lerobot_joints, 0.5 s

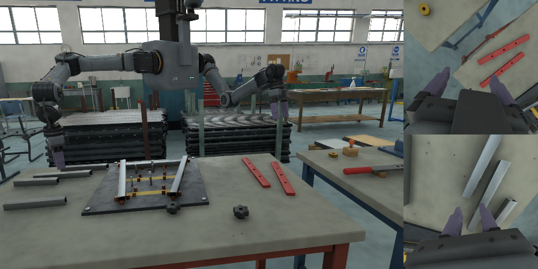R joints 89 121 -112 90 -67 1 -24, 95 -713 65, 0 0 -100, -99 12 0, 41. L joints 44 -11 -10 75 -2 -106 17, 658 76 208, 24 -7 -97, -1 -100 7, 94. Torso joints 490. Base. Camera 1127 -973 409, -66 71 -25, 73 68 -2
{"right_j1.pos": 89.0, "right_j2.pos": 121.1, "right_j3.pos": -112.2, "right_j4.pos": 90.0, "right_j5.pos": -67.2, "right_j6.pos": 0.6, "right_j7.pos": -24.4, "right_grip.pos": 43, "left_j1.pos": 44.1, "left_j2.pos": -11.2, "left_j3.pos": -9.9, "left_j4.pos": 75.2, "left_j5.pos": -2.0, "left_j6.pos": -106.2, "left_j7.pos": 16.6, "left_grip.pos": 100, "t1.pos": 490.2, "forward.pos": 0.0, "left.pos": 0.0, "turn_left.pos": 0.0}

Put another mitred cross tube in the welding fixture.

{"right_j1.pos": 95.0, "right_j2.pos": 115.5, "right_j3.pos": -119.4, "right_j4.pos": 62.6, "right_j5.pos": -66.7, "right_j6.pos": 8.8, "right_j7.pos": -8.2, "right_grip.pos": 40, "left_j1.pos": 44.1, "left_j2.pos": -11.2, "left_j3.pos": -9.9, "left_j4.pos": 75.2, "left_j5.pos": -2.0, "left_j6.pos": -106.2, "left_j7.pos": 16.6, "left_grip.pos": 100, "t1.pos": 490.5, "forward.pos": 0.1, "left.pos": 0.0, "turn_left.pos": 0.0}
